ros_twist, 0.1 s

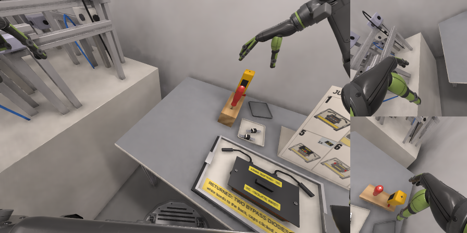R 618 -287 255, 0 0 -100, 52 85 0, 96, tips 15 -12 123, 21 106 124, 4 106 125, -13 107 122, -28 104 102. L 370 401 337, 0 0 -100, -100 0 0, 96, tips 15 12 123, 23 -106 124, 6 -106 125, -10 -40 66, -21 -39 60. Base. Head 4 48. Camera 101 6 480, 66 4 -75, 7 -100 0

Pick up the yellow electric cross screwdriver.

right_twist: {linear: {x: 0.006, y: 0.008, z: -0.060}, angular: {x: 0.00, y: 0.00, z: 0.00}}
right_gripper: {position: 0.096}
right_thumb: {thumb_x: 0.000, thumb_y: 0.030, thumb_z: 0.005}
right_index: {index_x: 0.000, index_y: -0.030, index_z: 0.005}
right_middle: {middle_x: 0.000, middle_y: -0.035, middle_z: 0.000}
right_ring: {ring_x: 0.000, ring_y: -0.035, ring_z: 0.000}
right_little: {little_x: 0.000, little_y: -0.025, little_z: 0.015}
left_twist: {linear: {x: 0.000, y: 0.000, z: 0.000}, angular: {x: 0.00, y: 0.00, z: 0.00}}
left_gripper: {position: 0.096}
left_thumb: {thumb_x: 0.000, thumb_y: 0.000, thumb_z: 0.000}
left_index: {index_x: 0.000, index_y: 0.000, index_z: 0.000}
left_middle: {middle_x: 0.000, middle_y: 0.000, middle_z: 0.000}
left_ring: {ring_x: 0.000, ring_y: 0.000, ring_z: 0.000}
left_little: {little_x: 0.000, little_y: 0.000, little_z: 0.000}
cmd_vel: {linear: {x: 0.000, y: 0.000}, angular: {z: 0.00}}
head: {pan: 0.00, tilt: 0.00}
